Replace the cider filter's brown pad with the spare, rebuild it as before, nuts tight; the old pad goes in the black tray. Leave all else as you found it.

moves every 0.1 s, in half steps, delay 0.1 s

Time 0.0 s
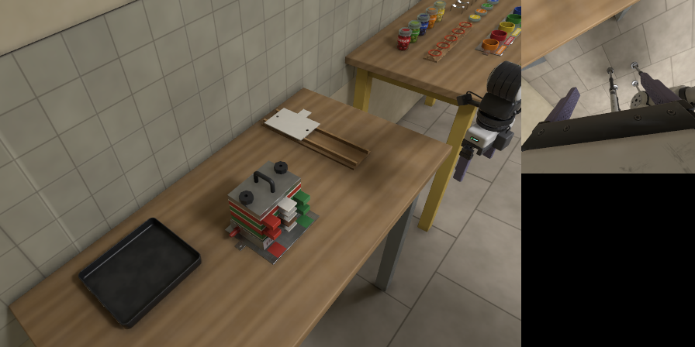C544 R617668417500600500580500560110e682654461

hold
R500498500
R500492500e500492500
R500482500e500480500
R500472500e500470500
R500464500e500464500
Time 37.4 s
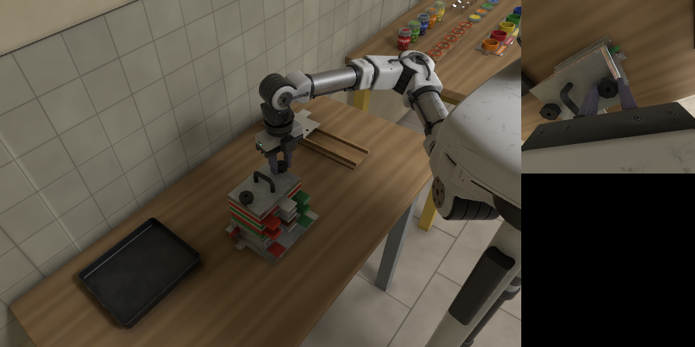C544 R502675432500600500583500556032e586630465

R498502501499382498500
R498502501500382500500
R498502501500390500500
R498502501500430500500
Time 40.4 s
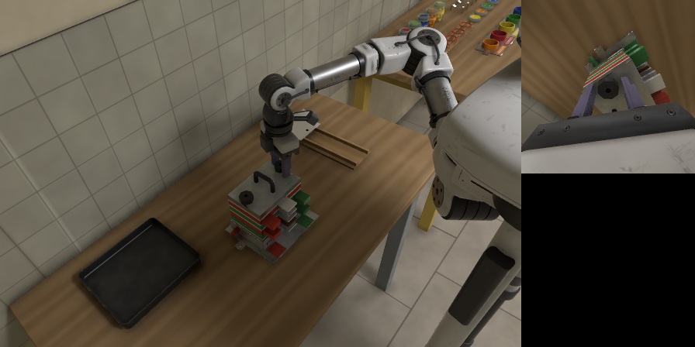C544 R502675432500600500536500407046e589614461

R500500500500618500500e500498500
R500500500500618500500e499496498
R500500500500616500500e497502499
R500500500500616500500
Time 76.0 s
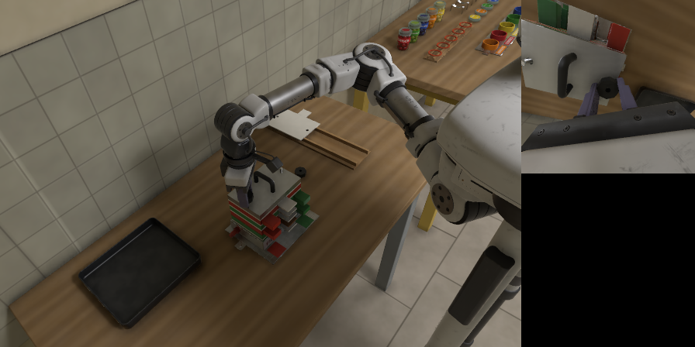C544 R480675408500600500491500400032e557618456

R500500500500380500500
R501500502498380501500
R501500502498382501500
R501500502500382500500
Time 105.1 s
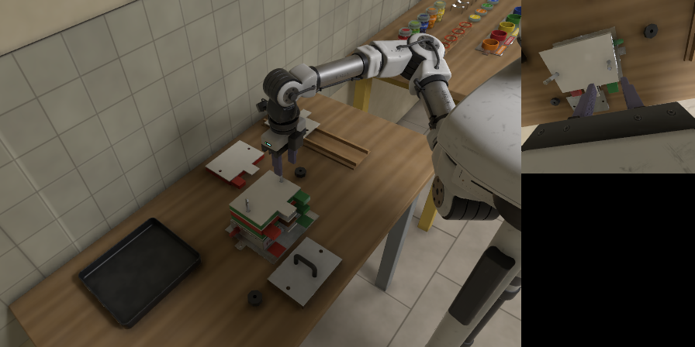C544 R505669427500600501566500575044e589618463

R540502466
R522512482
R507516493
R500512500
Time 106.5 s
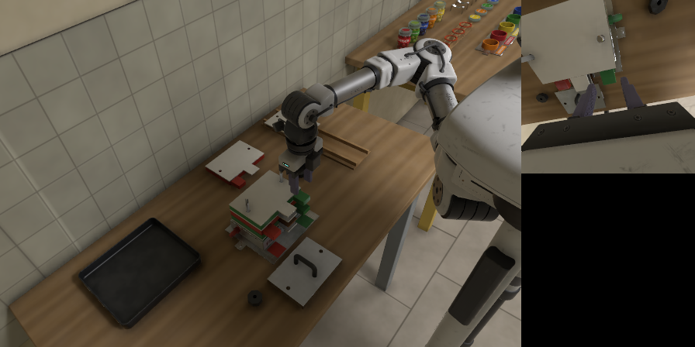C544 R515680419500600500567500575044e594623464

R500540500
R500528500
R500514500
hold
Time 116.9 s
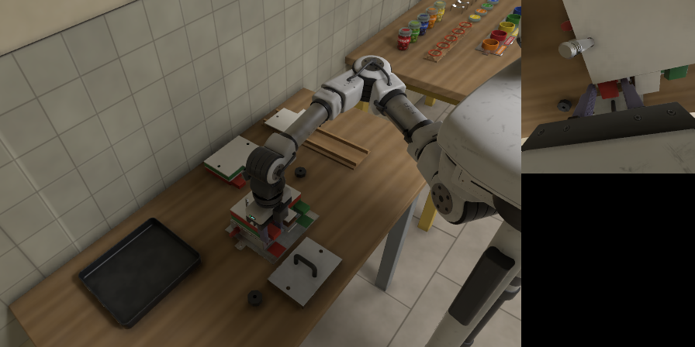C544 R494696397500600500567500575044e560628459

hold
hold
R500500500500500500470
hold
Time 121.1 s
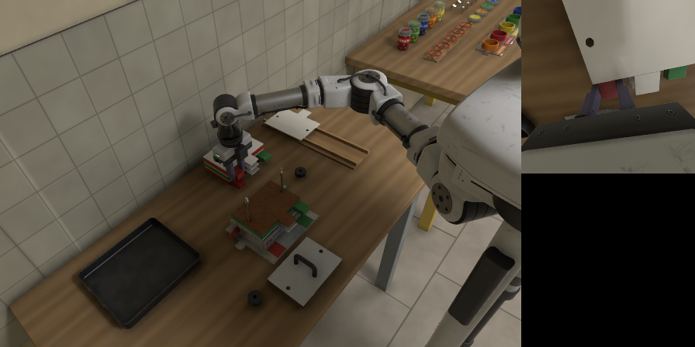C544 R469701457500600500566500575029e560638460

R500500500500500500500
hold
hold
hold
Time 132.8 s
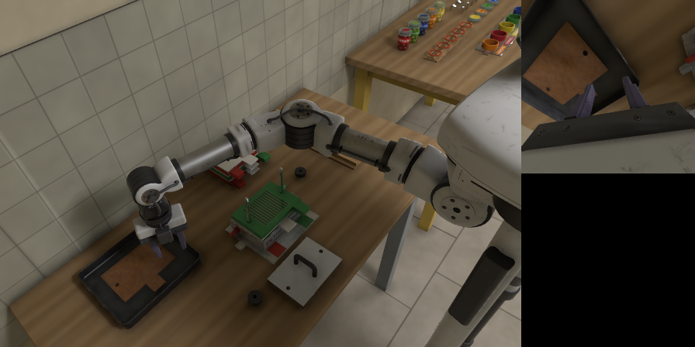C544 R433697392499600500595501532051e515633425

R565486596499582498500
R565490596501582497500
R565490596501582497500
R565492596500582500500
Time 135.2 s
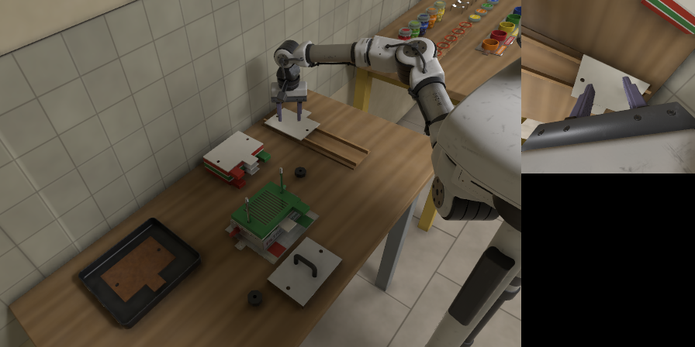C544 R512694511500600500400500506051e588621463

R560518588502576499500
R548520574502564499500
R537524555502548499500
R523524533502528499500
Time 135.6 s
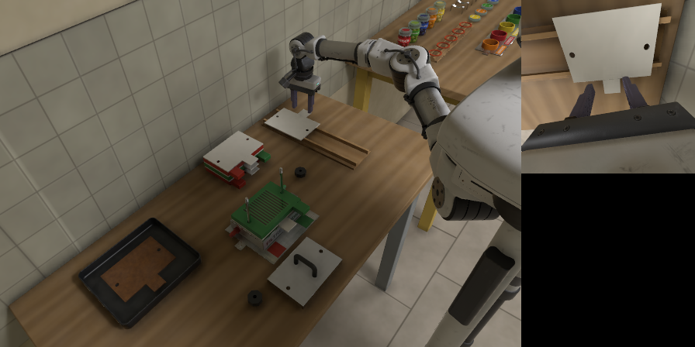C544 R524698529500600499417500556051e586627464

R510524515
R500512504500502500500
R500504500
hold
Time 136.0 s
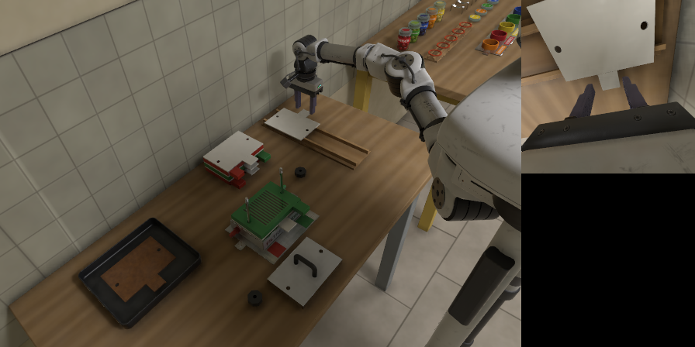C544 R527702534500600500425500567051e584630465

hold
hold
R497510502
R495520503
R497526502
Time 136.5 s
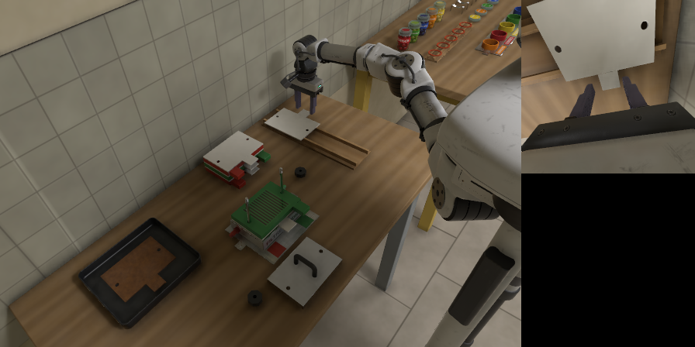C544 R527702534500600500425500567051e583631465

R500520500
R500512500
R500504500
hold
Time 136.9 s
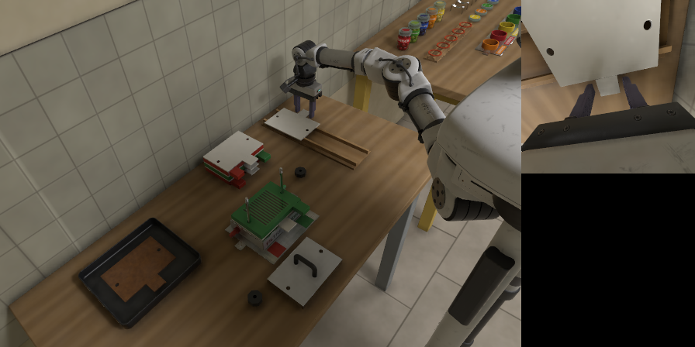C544 R527707534500600500425500566051e582633465

hold
R500500500500500500478
hold
hold
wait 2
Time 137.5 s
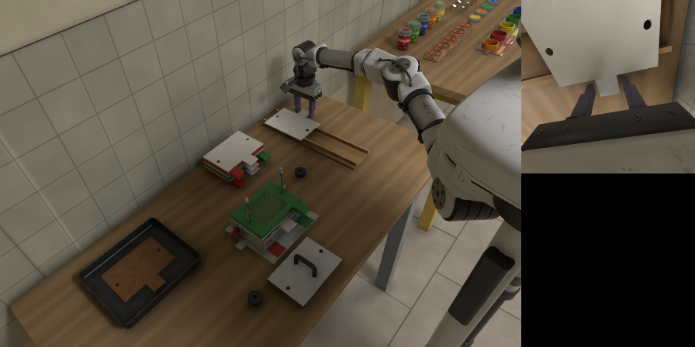C544 R527707534500600500425500566041e582633465

hold
hold
R500500500500500500492
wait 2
R500488500500498500500
R496476498500494500500
R486460492500478500500
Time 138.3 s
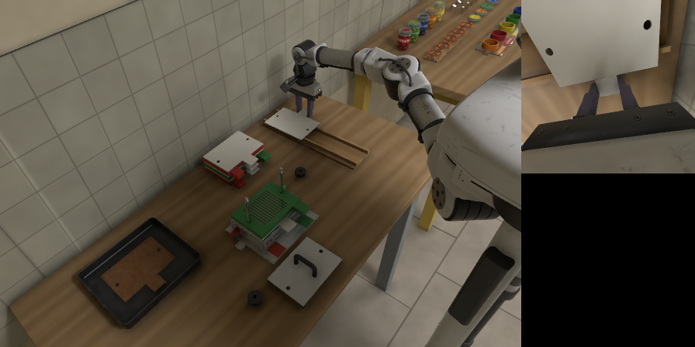C544 R527706534500600500425500566035e582633465

R472452485500460500500
R455450474500442500500
R444456464500428500500
R437460457500422500500
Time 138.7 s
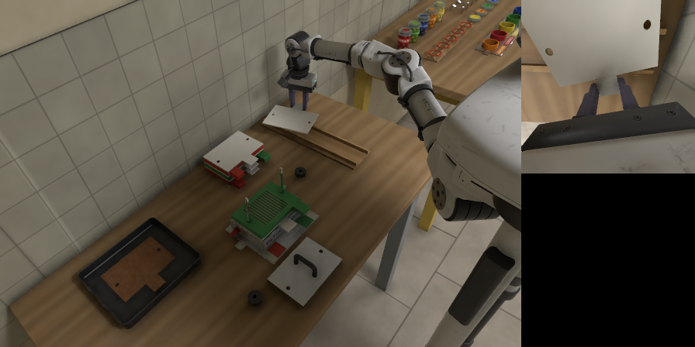C544 R520696530500600500407500538035e581628464

R438464449498420501500
R437468441498420501500
R435470434498420501500
R437472426500420500500
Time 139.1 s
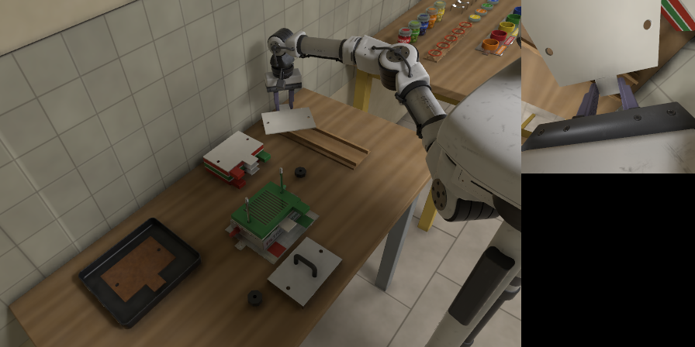C544 R507689519500600500402500481035e578624463

R441472421500420500500
R444474415498422501500
R450476409498422501500
R453476402498420501500
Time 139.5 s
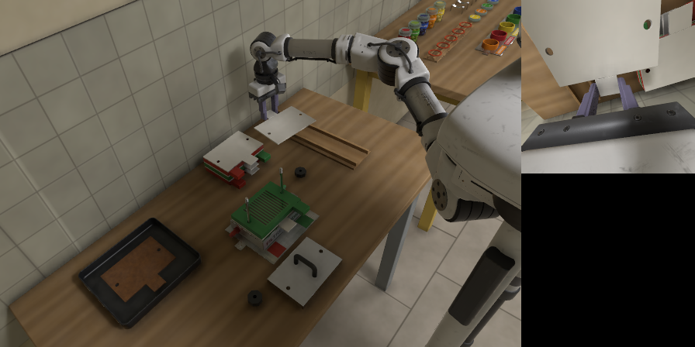C544 R494683502500600500428500430035e576620462

R458476399498420501500
R465478395498420501500
R473478392500420500500
R481478391500422500500
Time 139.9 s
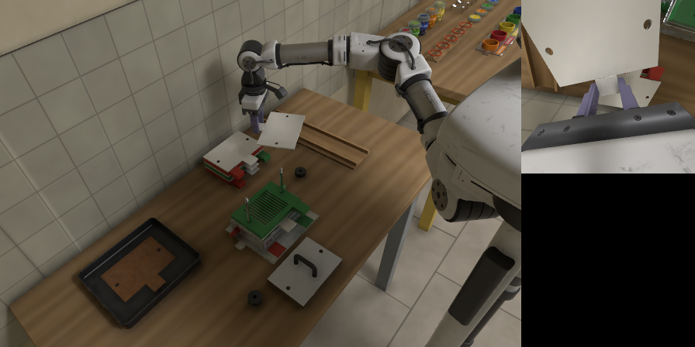C544 R487678480500600500479500402035e575616461

R487478393497422499500e499480494
R494480393497420499500e500484496
R501480393498420501500
R508480396500420500500
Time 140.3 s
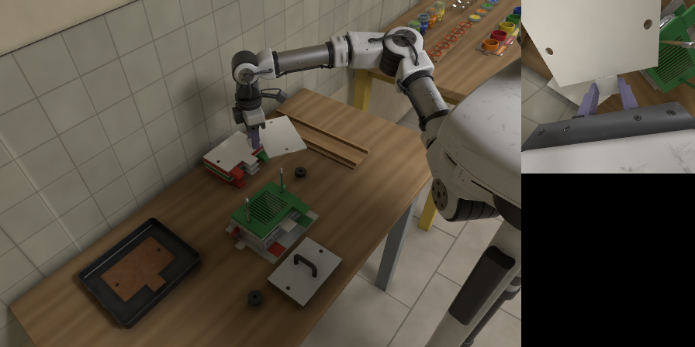C544 R484674460500600500530500404035e575612460

R516480401499422498500
R520480405499422498500
R524482410498420501500
R528484416498420501500
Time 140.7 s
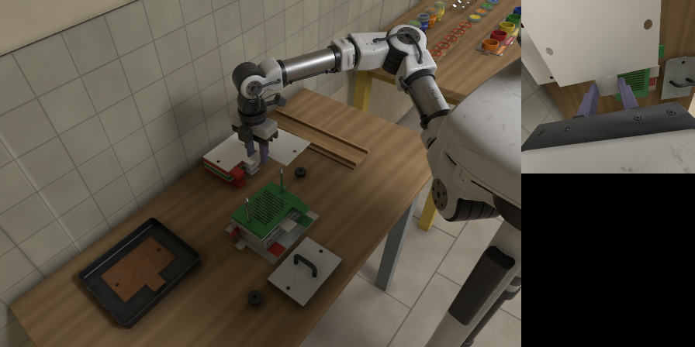C544 R488670436500600500582500442035e576611459

R532484423499420498500
R535486431499420498500
R535488436499420498500
R536490444497422499500
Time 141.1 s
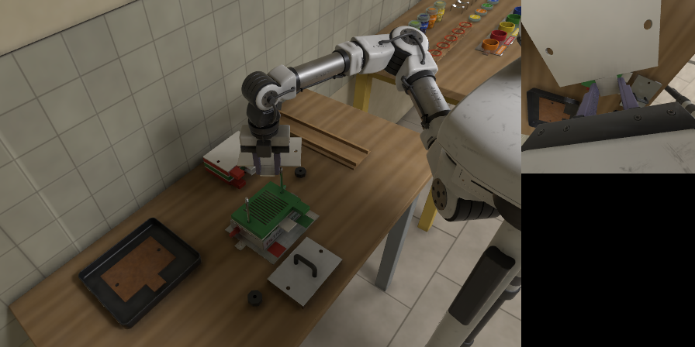C544 R495667421500600500600500497035e577612460

R535492450500422500500
R533498458500422500500
R528504466500424500500
R520514476499436498500
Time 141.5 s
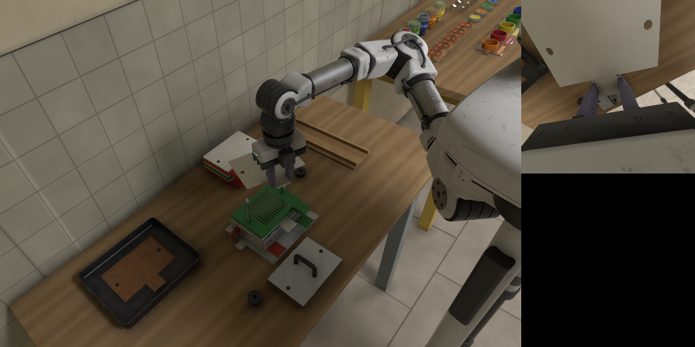C544 R503666411500600500586500552035e578616461

R514522484499454498500
R507526493500474500500
R503522498
R502512499
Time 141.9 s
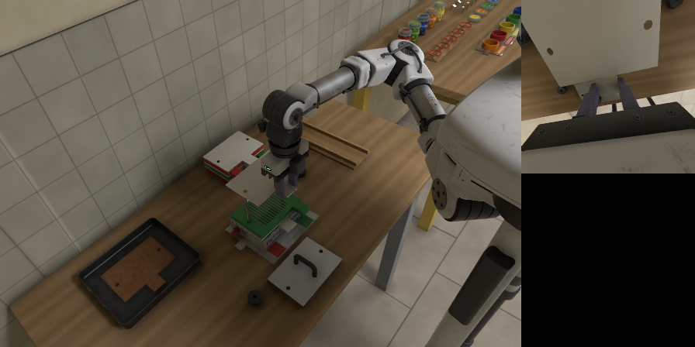C544 R505670408500600500567500574035e577621462

hold
R500502500500500500500
hold
hold
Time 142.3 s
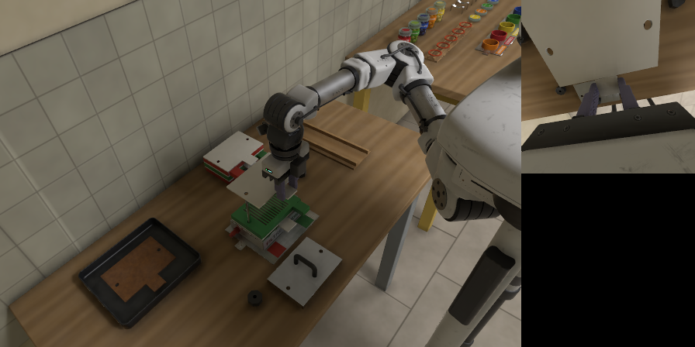C544 R505671408500600500567500574035e577622463

hold
R497504499
R497510499
R497514499
R497516499
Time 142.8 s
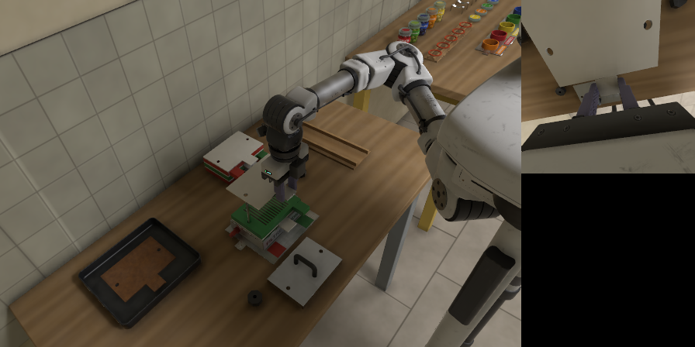C544 R505672408500600500567500574035e577622463

R500514500
R500514500503502501500
R500518500514500500500
R500520500522500501500
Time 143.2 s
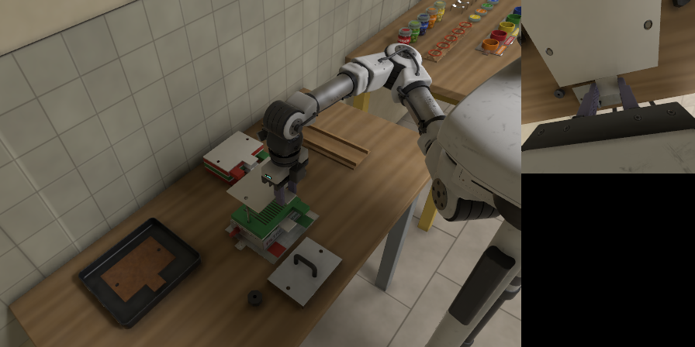C544 R505675408500600500567500574035e577623463

R500512500517500501500
R500504500
hold
hold
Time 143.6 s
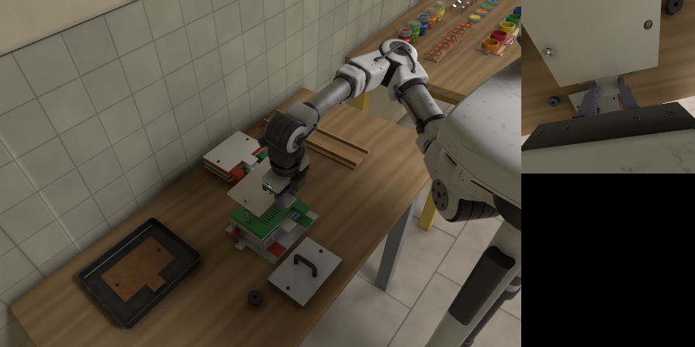C544 R505678408499599511567492573035e573620461

R500506500
R500512500
R500516500
R500522500
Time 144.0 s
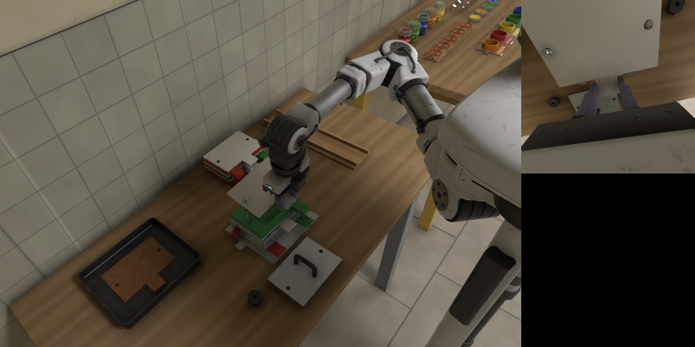C544 R505679408498599511568493573035e573620462

R502524499493500497500
R502524499488500496500
R502526499483500496500
R500528500485502498500
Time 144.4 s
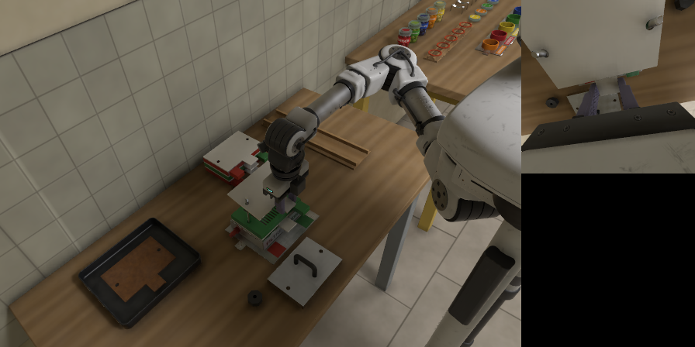C544 R505684408499600506567496574035e574624462

R500538500
R500548500
R500550500
R500542500
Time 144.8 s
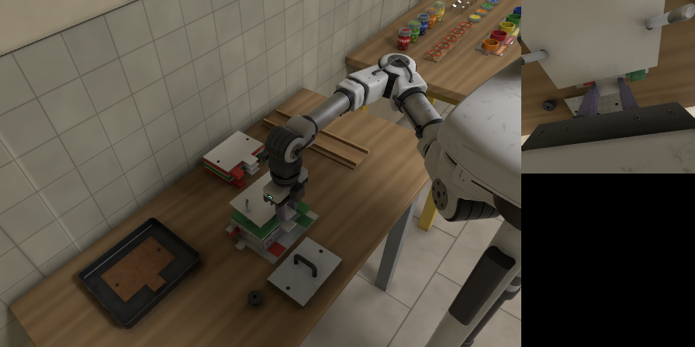C544 R505692408500600501567499574035e576630464

R500530500
R500518500
R500508500
R500504500498500501500
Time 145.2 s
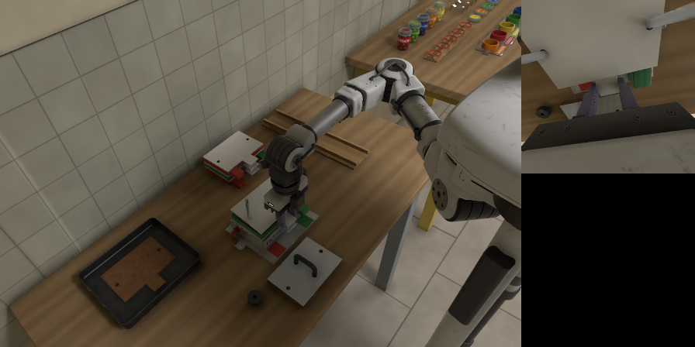C544 R505698408500600501568499574035e575633464

hold
hold
R500502500496500498500
R500502500494500494500
R500500500494500490500
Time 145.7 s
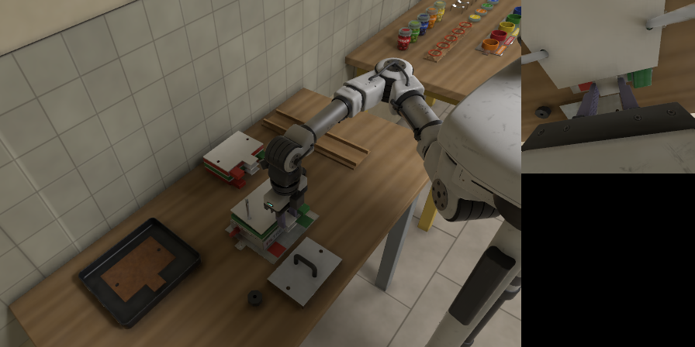C544 R505698408502600501567498574035e575633464

R499500498494500490500
R500500500494500490500
R500500500496500490500
hold
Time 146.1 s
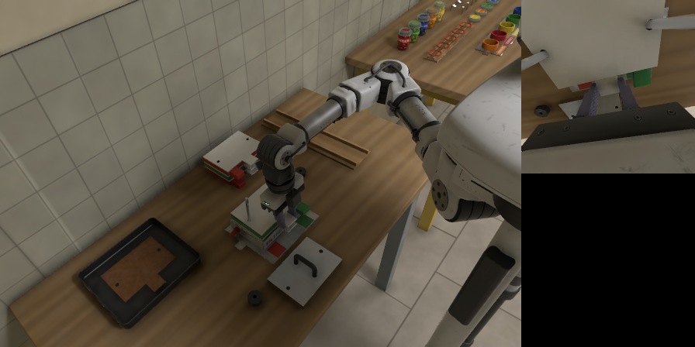C544 R505698408509600497567496574035e573634464

hold
hold
R500500500499500498515
hold
hold
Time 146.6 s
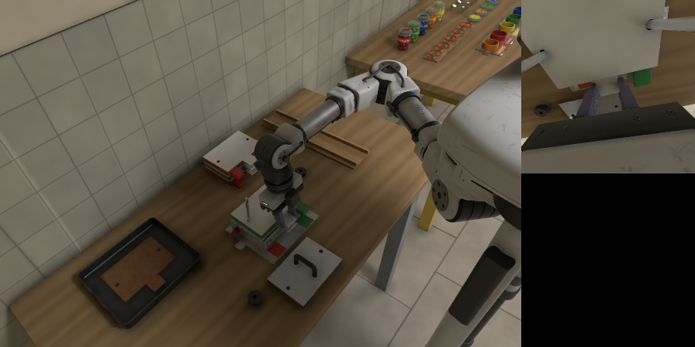C544 R505698408511599496567496574035e572634463

hold
hold
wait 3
R501490502500500500494
R501474502
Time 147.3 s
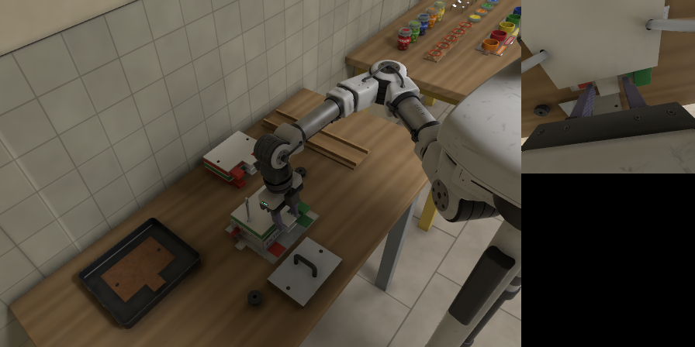C544 R505698408511599496567496574050e572634463

R499448503
R496428505
R488416515501500502500
R480416529
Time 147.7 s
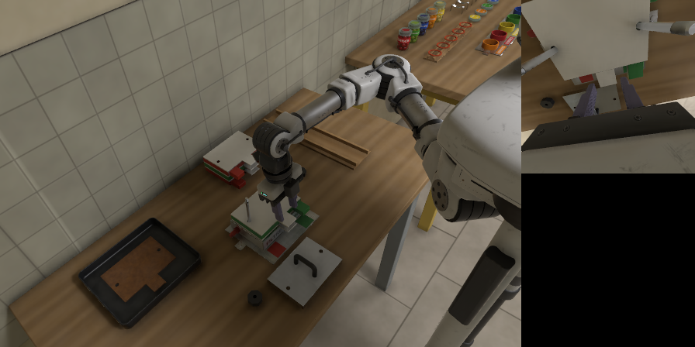C544 R504688408511599496567496574044e573629463

R469430545501500502500
R459450559502500503500
R449474572503500505500
R442494584501498506500
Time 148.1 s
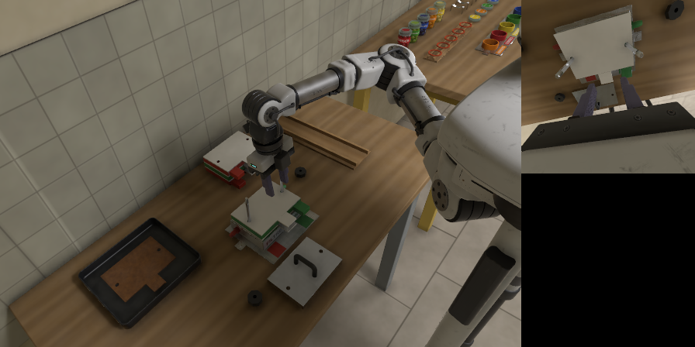C544 R498673417509600497567496574044e573623462

R439512588501498506500
R439524588503500505500
R440534585503500505500
R441540582503500505500
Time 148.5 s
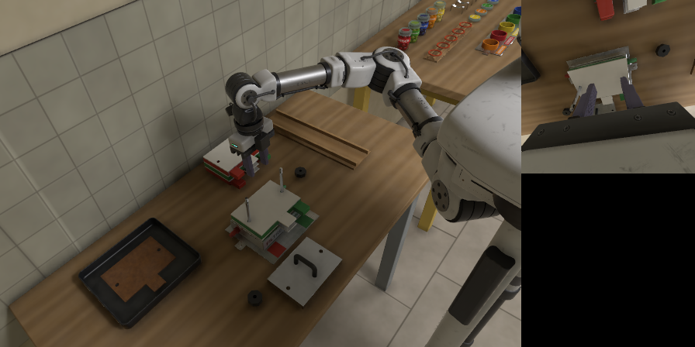C544 R486674434506600498567498574044e569625462

R444548580504500507500
R448554575503500508500
R458560562
R470564542502500503500
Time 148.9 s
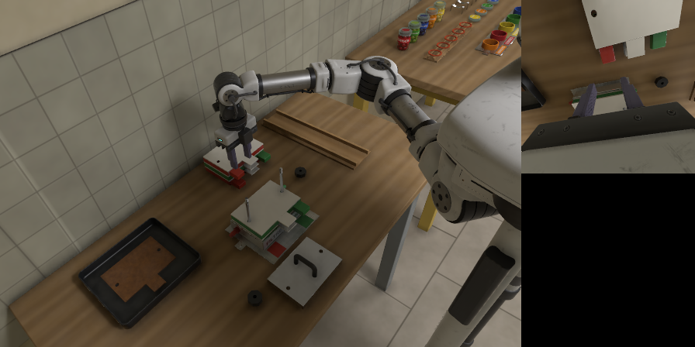C544 R474683451502600499567500574044e563630461

R483554522
R493536507
R498516501
R500506500
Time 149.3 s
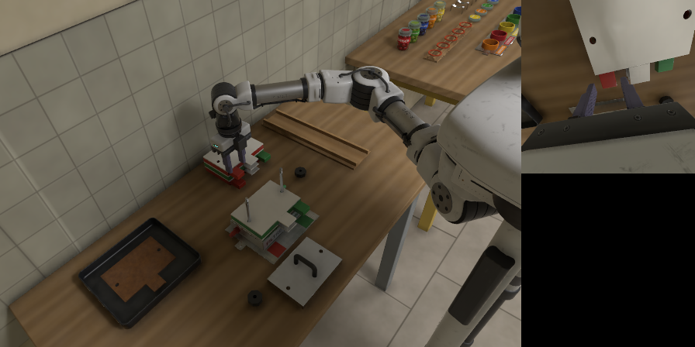C544 R470693457500600500567500575044e560636460

hold
hold
hold
R498508501
R498518501
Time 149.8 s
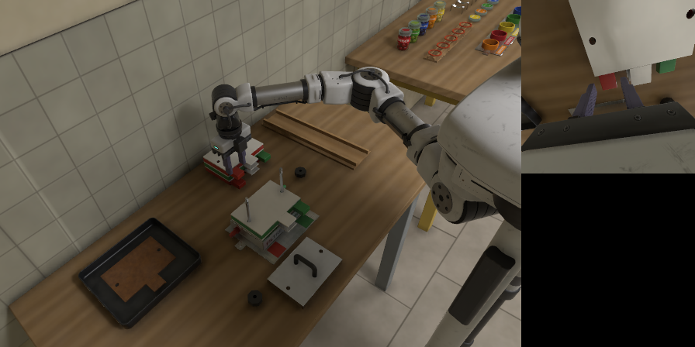C544 R470694457500600500567500575044e560636460

R498526501
R500528500500498500500
R500524500
R500518500
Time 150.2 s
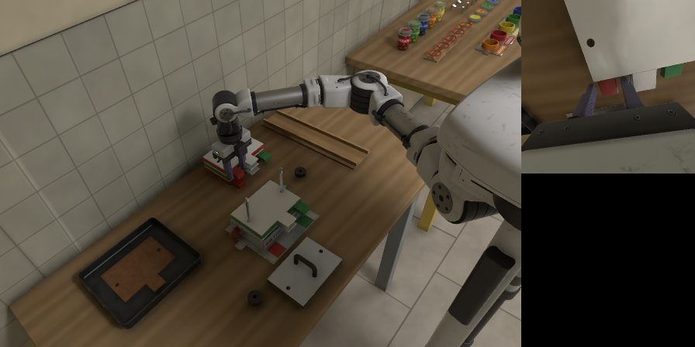C544 R469699457500600500566500575044e560639460

hold
R500504500
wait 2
R500498500500500500460
R500498500500500500460
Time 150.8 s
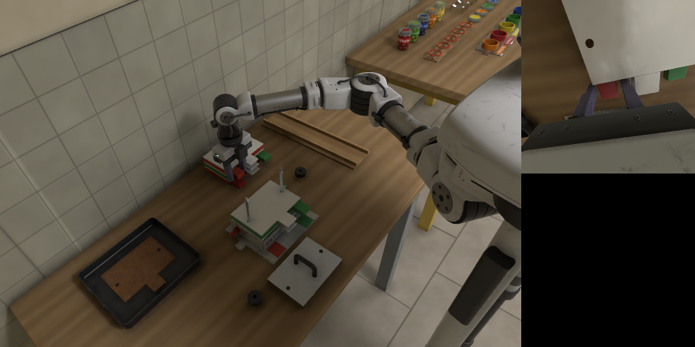C544 R469701457500600500566500575044e560640460

R500500500500500500460
R500500500500500500460
R500500500500500500470
hold
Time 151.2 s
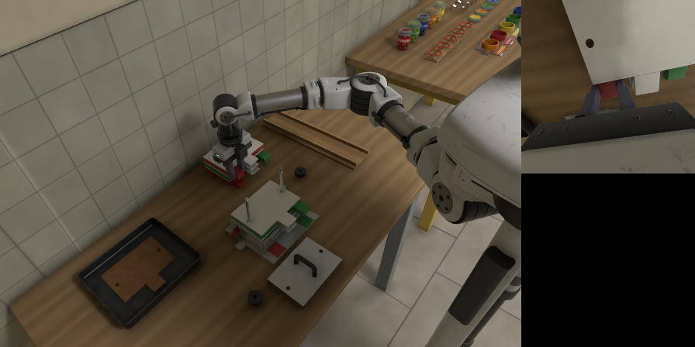C544 R469701457500600500566500575029e560640460

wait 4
R500488500
R502474496
R507452481
R515436460503500501500
R525430437
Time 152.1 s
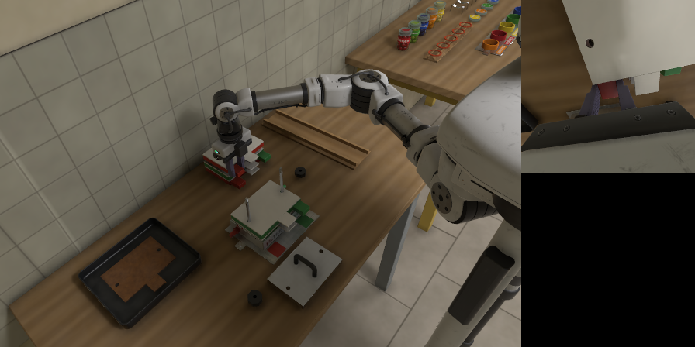C544 R470696455500600499566501575029e561637461

R532434419503500501500
R537442408
R539448405502500499500
R538452403503500498500
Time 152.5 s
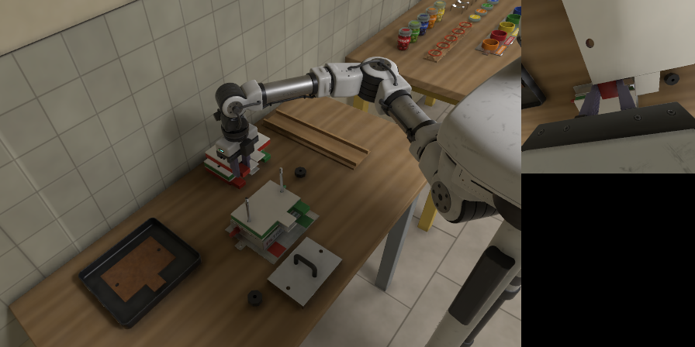C544 R476683440499600501566500575029e565629461

R539454400
R541458399503500501500e493474493
R539460400
R537464401503500501500
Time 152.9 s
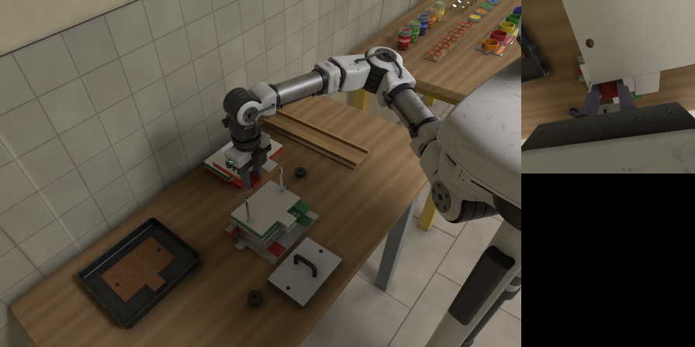C544 R485674419500600503567498575029e565623460

R537470404
R531486422502500499500
R523500446
R511514472
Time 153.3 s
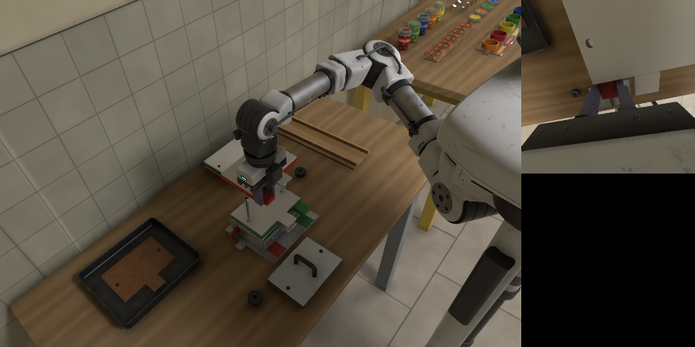C544 R493668401500600504567497574029e561618458

R503518489
R500512496
hold
R500498500503500501500
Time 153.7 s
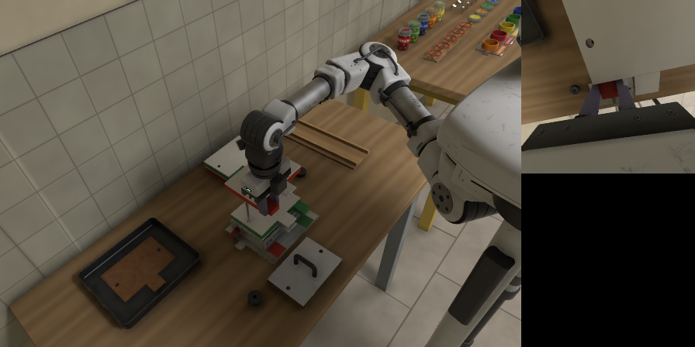C544 R494671397500600503567497574029e560619457

hold
hold
R501506502
R501514502503500501500
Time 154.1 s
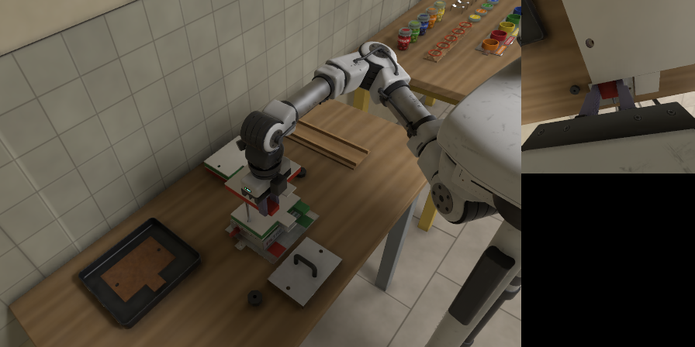C544 R494671397500600504567497574029e560618457

R501518502
R500518500
R500516500
R500516500
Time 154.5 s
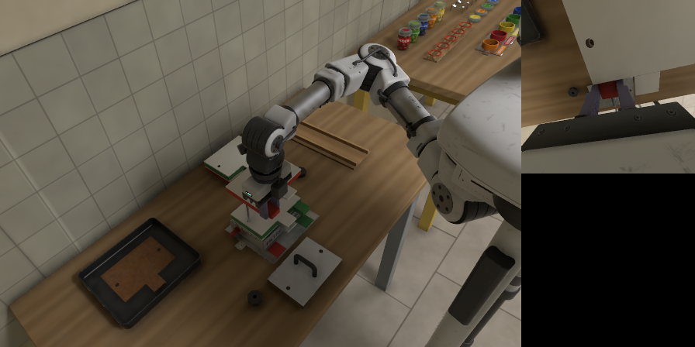C544 R494674397500600505567497574029e560620458

R500518500
R500518500
R501516502497500499500
R501516502493500500500
